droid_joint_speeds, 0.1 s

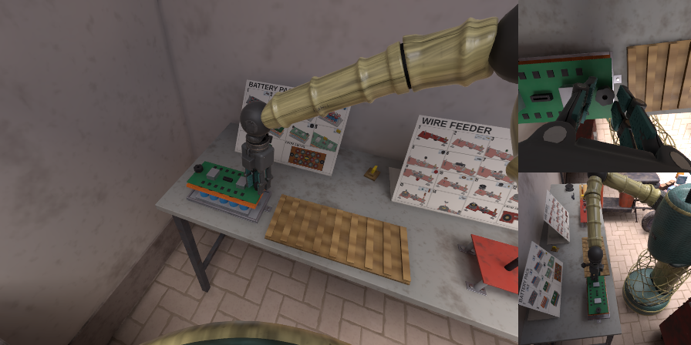R joints 117 8 57 102 114 59 110, 656 134 117, 0 -1 -100, -51 -86 1, 37. Torso joints 634. Base. Camera 131 17 667, 71 16 -69, 21 -98 0

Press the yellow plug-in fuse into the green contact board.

[0.16, 0.15, 0.10, -0.02, 0.17, 0.20, -0.18, 0.71, -0.001, 0.000, 0.000, 0.00]
